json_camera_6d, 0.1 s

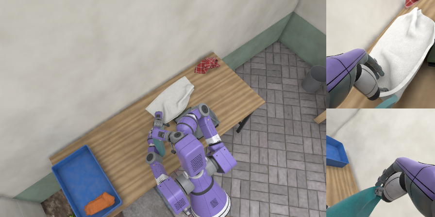R -56 169 1585, -25 3 97, -93 -28 -23, 0, tips 18 44 122, 22 60 126, 4 58 126, -13 52 122. L -22 84 2128, 4 29 96, 4 96 -29, 31, tips 15 -24 124, 21 -69 126, 4 -69 126, -12 -70 121. Base. Camera 1983, -5 -43 -90
{"right": {"position": [-0.056, 0.169, 1.585], "rotation": [-0.263, 0.960, -0.101, -0.933, -0.279, -0.227], "gripper": 0.000, "thumb": [0.018, 0.044, 0.122], "index": [0.022, 0.060, 0.126], "middle": [0.004, 0.058, 0.126], "ring": [-0.013, 0.052, 0.122]}, "left": {"position": [-0.022, 0.084, 2.128], "rotation": [0.998, -0.048, -0.029, 0.037, 0.957, -0.288], "gripper": 0.031, "thumb": [0.015, -0.024, 0.124], "index": [0.021, -0.069, 0.126], "middle": [0.004, -0.069, 0.126], "ring": [-0.012, -0.070, 0.121]}, "base": [0.000, 0.000, 0.000]}

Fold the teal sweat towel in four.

{"right": {"position": [-0.056, 0.169, 1.585], "rotation": [-0.262, 0.960, -0.101, -0.933, -0.279, -0.227], "gripper": 0.000, "thumb": [0.020, 0.075, 0.103], "index": [0.019, 0.035, 0.115], "middle": [0.005, 0.045, 0.119], "ring": [-0.013, 0.052, 0.122]}, "left": {"position": [-0.022, 0.085, 2.134], "rotation": [0.998, -0.048, -0.029, 0.037, 0.957, -0.288], "gripper": 0.031, "thumb": [0.015, -0.024, 0.125], "index": [0.021, -0.069, 0.126], "middle": [0.004, -0.070, 0.125], "ring": [-0.012, -0.070, 0.121]}, "base": [0.000, 0.000, 0.000]}
